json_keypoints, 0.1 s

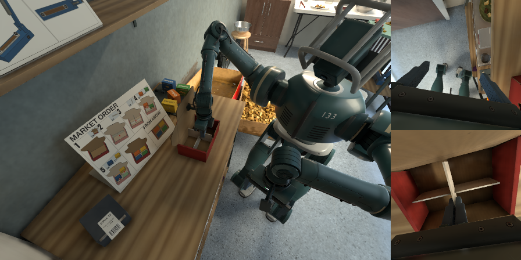R 350 -323 68, -1 -1 -100, -91 -41 2, 2. L 478 54 168, 0 0 -100, 0 -100 0, 110. Base. Camera 793 79 752, -47 -48 -74, -71 70 -1
{"right": {"points": [351.9, -322.4, 188.0, 360.2, -318.7, 67.9, 340.1, -327.8, 68.2]}, "left": {"points": [477.7, 53.5, 287.8, 477.7, -11.4, 167.8, 477.6, 118.6, 167.9]}, "base": [0.0, 0.0, 0.000]}

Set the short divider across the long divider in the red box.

{"right": {"points": [351.8, -322.3, 182.2, 360.8, -318.4, 62.0, 339.5, -328.1, 62.4]}}
